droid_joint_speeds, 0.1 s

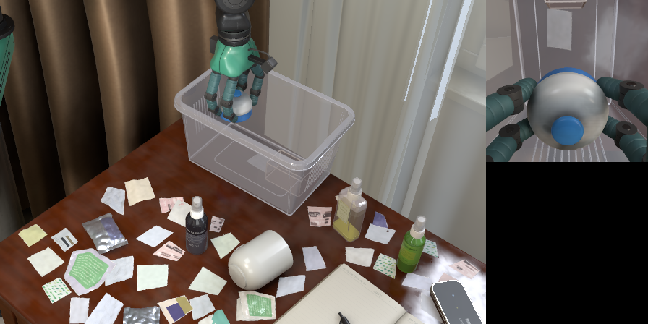R joints -89 54 70 -3 53 132, 83 621 129, 5 6 -100, 76 -65 0, 48, tips 19 -32 147, 18 32 147, -18 33 146, -18 -32 146. Torso joints 782. Camera 1154 497 1014, -71 10 -69, 9 99 5

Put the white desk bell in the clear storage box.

[-0.01, 0.29, 0.01, -0.02, -0.30, 0.03, 0.74, 0.000, 0.000, 0.000, 0.000, 0.000, 0.000, 0.000, 0.000, 0.000, 0.000, 0.000, 0.000, 0.000]
